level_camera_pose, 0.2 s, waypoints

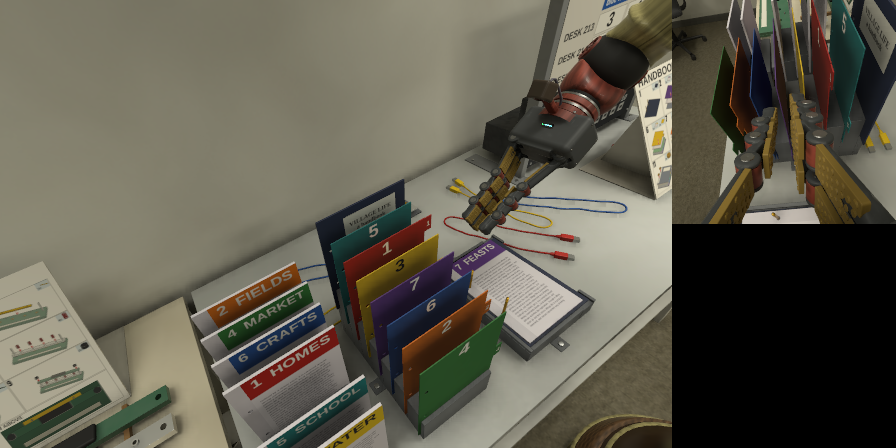R 168 357 388, -71 55 -45, -48 9 87, 12. Base. Camera 630, -10 65 75, 99 15 0
R542589347429555455452509587012 B500500500

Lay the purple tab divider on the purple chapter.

R535590340429554455451507587013 B500499500
